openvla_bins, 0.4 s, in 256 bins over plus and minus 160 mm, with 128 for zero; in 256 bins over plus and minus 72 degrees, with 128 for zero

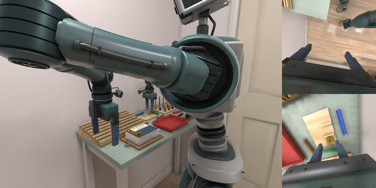R 65 103 1271, 1 97 23, -65 -17 74, 42. L -125 144 582, 1 97 23, 70 16 -69, 110. Base. Camera 452, -1 -97 -23

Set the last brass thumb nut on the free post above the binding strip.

128 129 129 128 128 128 97 128 128 128 128 128 128 255 128 128 128
